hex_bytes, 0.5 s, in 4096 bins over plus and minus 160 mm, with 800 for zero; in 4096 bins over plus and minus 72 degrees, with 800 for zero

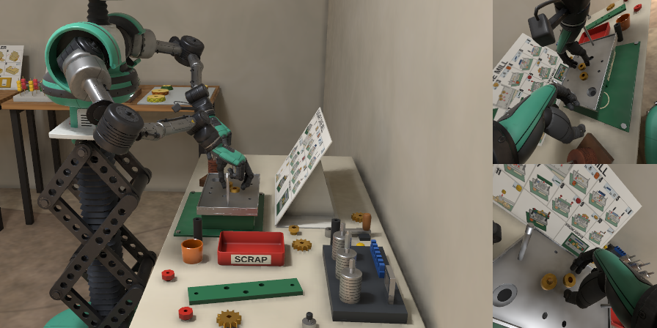R -34 592 1531, 2 100 -1, 100 -2 -7, 41, tips 15 18 124, 24 73 125, 7 74 125, -10 40 66, -22 39 60. L -102 566 1701, 0 100 1, -69 -1 73, 38, tips 15 -20 124, 24 -73 125, 6 -73 125, -10 -40 66, -21 -40 59. Base. Camera 692, 0 33 95, 100 0 0

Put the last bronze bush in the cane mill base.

7FC8046FC80080080099C8018128008008008008008008008008008008008008008008008008008008009A8800800800800800800800800800800800800800800800800800800
